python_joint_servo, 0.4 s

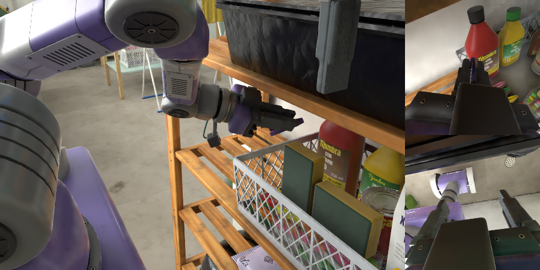R joints 15 -9 10 111 -19 76 -1, 315 -291 1222, 0 0 -100, 0 -100 0, 94. L joints -60 83 -66 133 -10 -79 26, 526 56 1025, 89 -34 -30, -44 -81 -39, 13. Torso joints 298. Camera 81 -453 1313, 40 81 -43, 89 -46 -4
right.servo_j([0.259, -0.149, 0.169, 1.941, -0.334, 1.329, -0.013])
right.gripper.move(0.094)
left.servo_j([-1.048, 1.449, -1.156, 2.324, -0.173, -1.383, 0.450])
left.gripper.move(0.013)
torso.move(0.298)

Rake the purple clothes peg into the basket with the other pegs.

right.servo_j([0.259, -0.149, 0.169, 1.943, -0.334, 1.326, -0.013])
left.servo_j([-1.080, 1.580, -1.176, 2.212, -0.198, -1.442, 0.327])
left.gripper.move(0.008)
torso.move(0.299)
